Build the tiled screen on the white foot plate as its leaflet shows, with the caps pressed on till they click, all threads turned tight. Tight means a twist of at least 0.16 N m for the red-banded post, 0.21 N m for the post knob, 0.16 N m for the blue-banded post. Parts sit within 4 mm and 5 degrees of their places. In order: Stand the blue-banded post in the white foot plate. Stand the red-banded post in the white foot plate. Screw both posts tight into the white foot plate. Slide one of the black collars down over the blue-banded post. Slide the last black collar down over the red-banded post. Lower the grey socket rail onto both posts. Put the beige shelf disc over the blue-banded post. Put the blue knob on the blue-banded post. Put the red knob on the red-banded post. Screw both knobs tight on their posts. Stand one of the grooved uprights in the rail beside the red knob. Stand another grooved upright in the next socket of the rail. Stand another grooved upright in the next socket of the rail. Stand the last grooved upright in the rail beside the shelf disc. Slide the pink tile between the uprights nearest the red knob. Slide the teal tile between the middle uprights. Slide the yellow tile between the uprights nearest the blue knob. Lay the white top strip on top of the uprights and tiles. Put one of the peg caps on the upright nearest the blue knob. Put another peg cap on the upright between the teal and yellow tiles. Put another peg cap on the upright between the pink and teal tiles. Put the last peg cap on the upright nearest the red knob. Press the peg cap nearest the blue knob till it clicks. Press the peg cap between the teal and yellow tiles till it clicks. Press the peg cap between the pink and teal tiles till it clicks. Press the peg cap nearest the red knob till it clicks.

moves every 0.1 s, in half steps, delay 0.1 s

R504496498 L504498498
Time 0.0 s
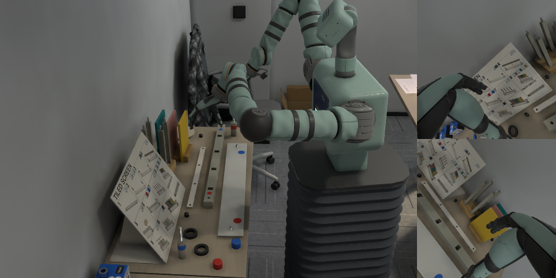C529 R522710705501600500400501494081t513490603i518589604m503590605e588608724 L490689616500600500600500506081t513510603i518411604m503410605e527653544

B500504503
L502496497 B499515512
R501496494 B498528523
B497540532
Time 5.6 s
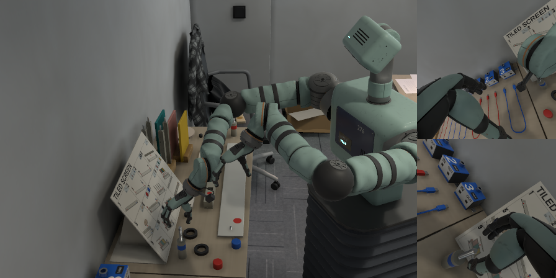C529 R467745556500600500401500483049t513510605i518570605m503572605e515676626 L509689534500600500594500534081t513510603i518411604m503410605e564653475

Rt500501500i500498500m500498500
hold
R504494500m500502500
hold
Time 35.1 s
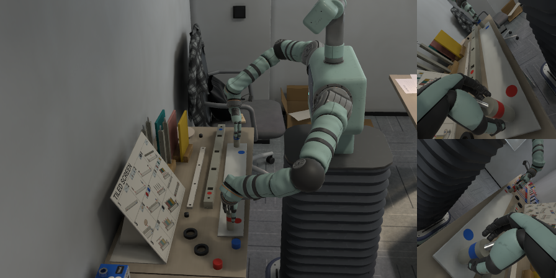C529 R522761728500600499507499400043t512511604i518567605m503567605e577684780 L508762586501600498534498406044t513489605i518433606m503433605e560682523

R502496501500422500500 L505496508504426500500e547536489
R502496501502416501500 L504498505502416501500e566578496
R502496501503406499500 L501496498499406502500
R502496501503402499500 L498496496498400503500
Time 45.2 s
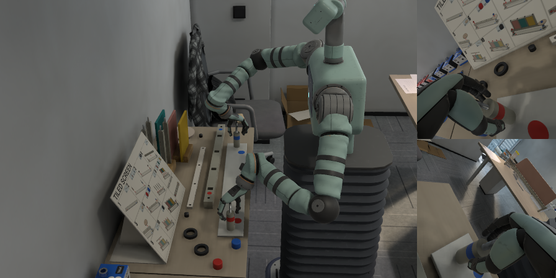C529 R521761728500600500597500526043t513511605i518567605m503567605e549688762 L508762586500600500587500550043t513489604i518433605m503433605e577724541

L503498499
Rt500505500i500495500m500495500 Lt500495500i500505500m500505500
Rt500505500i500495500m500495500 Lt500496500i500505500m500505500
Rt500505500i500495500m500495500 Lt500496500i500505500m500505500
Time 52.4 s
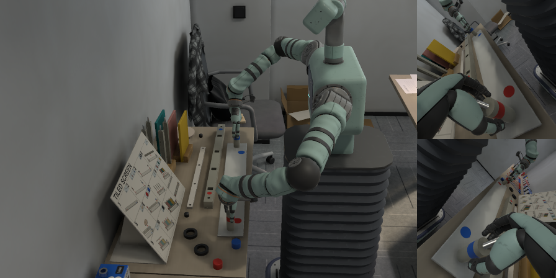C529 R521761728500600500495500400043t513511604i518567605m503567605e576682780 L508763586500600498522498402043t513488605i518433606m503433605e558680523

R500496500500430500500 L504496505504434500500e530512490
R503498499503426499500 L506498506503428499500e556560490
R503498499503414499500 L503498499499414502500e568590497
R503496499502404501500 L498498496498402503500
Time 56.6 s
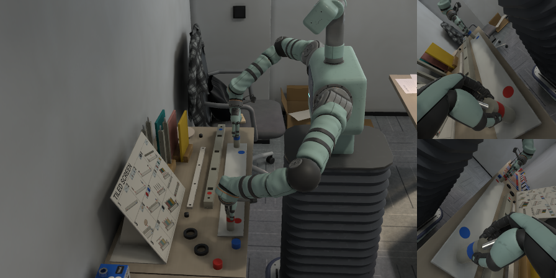C529 R521761728501600500480500402022t513521604i518555606m504556605e579680781 L508763586500600499508499400021t514478605i519445605m503445605e556683525

R502500504500572500500 L502496501498574499500
R504498500499566502500e535520505 L502498501498570499500
R504500500500564500500e556562501 L502498501498570499500
R503500502500576500500 L502496501497580501500
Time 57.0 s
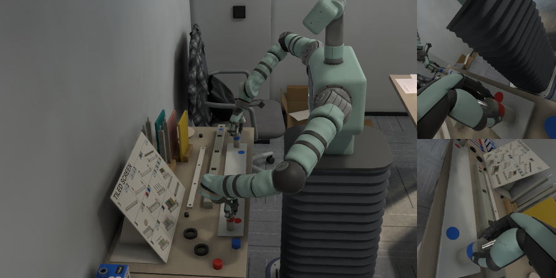C529 R521761727501600500425500434022t513521604i518555605m504556605e585678783 L508763586500600501446500416021t514478605i519445606m503444605e547688531

R503500502502592501500 L502496501499592502500
R502500504503598502500 L502498501500598500500
R502500504503600502500 L502498501498600499500t499480494i498515495m501507498
R502500504503602499500 L502496501497602501500
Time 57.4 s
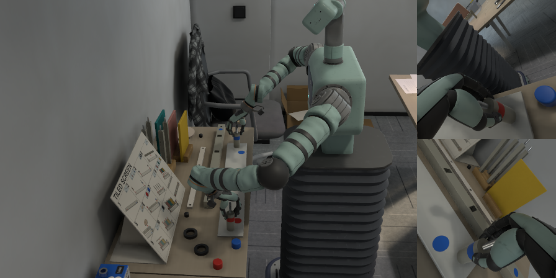C529 R521761727501600499400501493022t512521604i518555605m504556605e595697780 L508763586500600501406500467021t514478605i519445606m503445605e538690540

R502498504503598499500 L502498501497600501500e464494539
R505498503503582499500 L502498501497584501500
R505498503503562499500 L502496501499564502500
R504498500504534500500 L502496501500536500500
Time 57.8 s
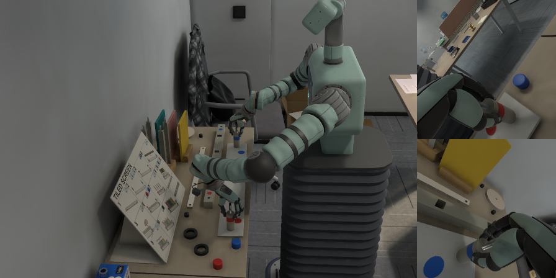C529 R520761728500600498420501561022t514521604i518555605m504555605e594719766 L508763586500600500407500537021t513479605i519445605m503445605e531689548

R504498500504512500500e493512484 L502496501498512499500
hold
hold
hold
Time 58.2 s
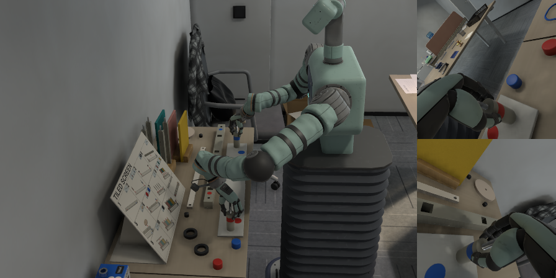C529 R520761728499600499431500573022t514521604i518555605m504555605e593724761 L508763586501600500414501552021t513479605i519445605m503444605e530690549

hold
Rt499518495 L503496502
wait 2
Rt500511498i500492498m500496499 Lt500488497i499509498m501505499
Rt500502500i500499500m500499500 Lt500498500i500502500m500501500
Rt500499500i500501500m500501500 Lt500501500i500499500m500499500
Rt500499500i499501500m500502500 Lt500501500i500499500m500498500
Rt500498500i499502500m500502500 Lt500501500i500498500m500498500
Rt500498500i500502500m500502500 Lt500502500i500498500m500497500
Rt499493500i500508500m500507500 Lt499507499i499492499m500493499
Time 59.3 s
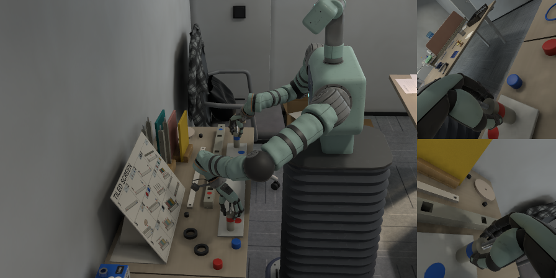C529 R521761728500600500431500573026t514519605i518557606m504557605e593724761 L508762586500600500414501551026t513481605i519443606m503443606e530690549

Rt499493500i500510499m500509500 Lt499509499i499490499m500491499
Rt499495500i500507500 Lt500506500i499492500m500493500
Ri500503500m500504500 Li500497500
hold
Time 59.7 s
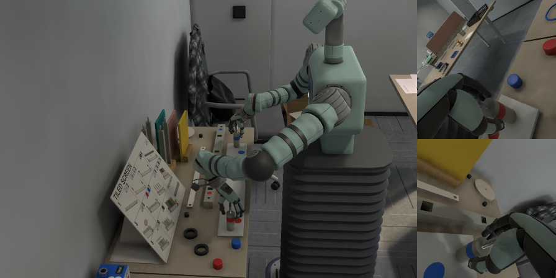C529 R521761728500600500431500572042t513512605i518567605m504565605e593724761 L508762586500600500414501551042t512488604i518433605m503434605e530690549

hold
R503498499500492500500 L503496499502492501500
R503498499500472500500 L503496499502474501500
R503496499500448500500 L503498499500450500500
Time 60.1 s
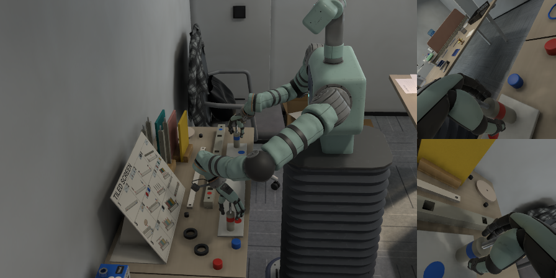C529 R521762728500600500427500568043t513511605i518567606m504567605e593724761 L508762586500600500412500547044t513489605i518433605m503433605e530690549

R502496501498424499500 L503498502500424500500
R502498501498408499500 L503498502500408500500t500499500
R503496499499400502500 L503496499500402500500
R504496498497400501500 L503496499500402500500
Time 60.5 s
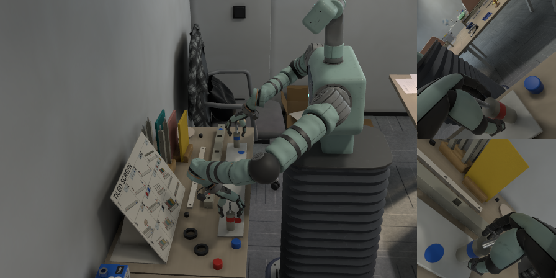C529 R521762728501600501401501515043t513511605i518567606m504567605e595706776 L509762586500600500401500488043t513489605i518433605m503433605e533689544

R504496498498400499500 L501498498500400500500
R503494499497406501500 L501498498502406501500
R500494500497420501500e444416510 L503498499502422501500
R499496502497432501500 L503498499502432501500
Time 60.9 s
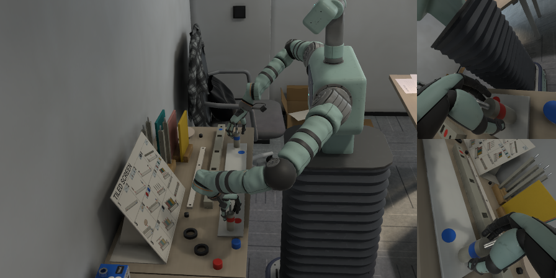C529 R522762727501600500417501445043t513511605i518567606m504567605e591685783 L508762586500600499434500425043t513488605i518433605m503433605e543688535

R499496506500436500500 L503498499502434501500
R500496504502432501500e474500493 L502496501500430500500
R501496498500426500500 L502496501500428500500
R504494498498416499500 L503498499501420503500e535468474
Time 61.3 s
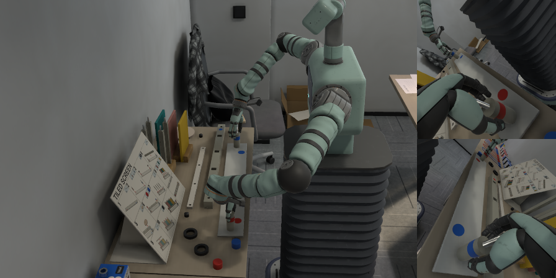C529 R521762728500600501455501411043t513511605i518567606m504567605e581677783 L508762586501600499481499402043t513488605i518433605m503433605e552685528

R503494499498408499500 L503500499499408502500
R500496500498412499500 L503498499500412500500
R500498500500422500500 L502496501502426501500e519480488
R501498498500430500500 L502496504502434501500e535522489
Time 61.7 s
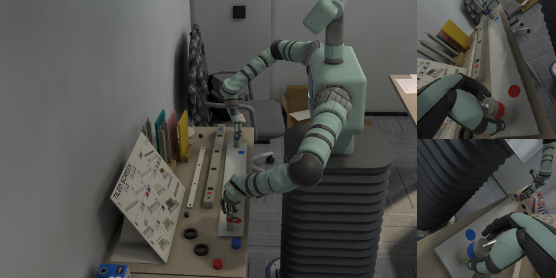C529 R521761728500600500520500402043t513511605i518567606m504567605e573684779 L508762586501600499545498411043t513488605i518433605m503433605e558677523

R503498499500426500500 L504498505502426501500e561566488
R503496499502412501500 L502498501499412502500
R503496499502404501500 L498496496498400503500
R502498501503402499500 L496496495500398504500
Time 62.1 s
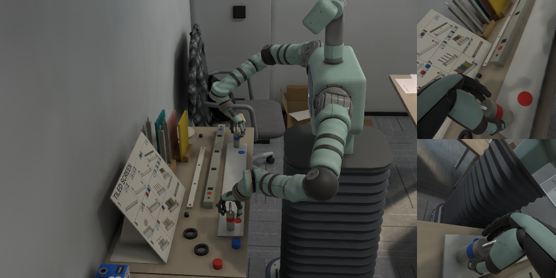C529 R521761728499600499574499432043t513511605i518567606m504567605e562687772 L509762587502600500588498452043t513488605i518433605m503433605e569688521

R500498500503400499500 L497498498499398502500
R499498502503402502500 L498498499497400501500
R501500503503416502500 L501496498497414501500
R502498501502434501500 L503498499497434501500
